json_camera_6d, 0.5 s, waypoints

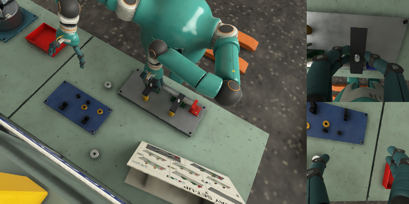R -376 -190 860, -35 60 72, -91 -41 -9, 122, tips 0 -70 146, 12 69 147, -12 69 147. L -13 -79 942, -13 51 85, -86 -49 16, 24, tips 0 20 144, 12 -21 146, -12 -21 146. Camera 1766, 9 -42 -90
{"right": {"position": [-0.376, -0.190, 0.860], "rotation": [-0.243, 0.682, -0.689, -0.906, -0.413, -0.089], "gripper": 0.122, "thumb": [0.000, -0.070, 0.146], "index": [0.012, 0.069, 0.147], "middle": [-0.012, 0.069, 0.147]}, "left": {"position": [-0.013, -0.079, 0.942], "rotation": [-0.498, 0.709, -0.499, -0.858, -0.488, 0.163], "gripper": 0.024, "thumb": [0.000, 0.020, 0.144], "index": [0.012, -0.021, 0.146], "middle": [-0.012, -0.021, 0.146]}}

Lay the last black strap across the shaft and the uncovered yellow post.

{"right": {"position": [-0.302, -0.076, 0.863], "rotation": [-0.221, 0.633, -0.742, -0.941, -0.338, -0.008], "gripper": 0.087, "thumb": [0.000, -0.055, 0.146], "index": [0.012, 0.047, 0.147], "middle": [-0.012, 0.049, 0.147]}, "left": {"position": [0.004, -0.091, 0.895], "rotation": [-0.488, 0.704, -0.516, -0.862, -0.484, 0.154], "gripper": 0.047, "thumb": [0.000, 0.036, 0.145], "index": [0.012, -0.035, 0.146], "middle": [-0.012, -0.035, 0.146]}}
